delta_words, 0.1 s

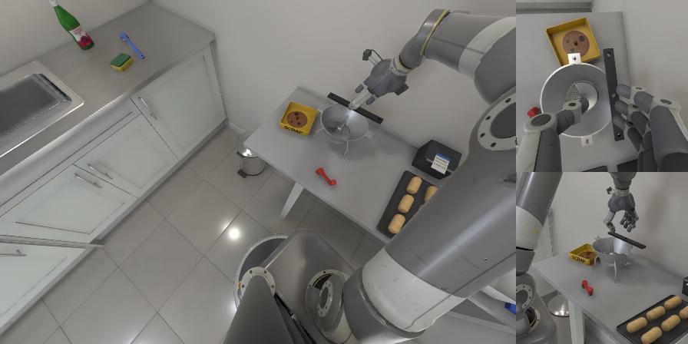R 377 511 538, -9 95 30, 75 -13 65, 45, tips 0 -35 176, 30 33 178, 0 33 178, -30 33 178. Camera 1577, 0 90 43, 100 0 0

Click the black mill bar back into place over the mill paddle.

R right 10 down 6 away 16 tipnear 7 ccw 4 tipright 3 close 1t500500500i500500500m500500500r500500500
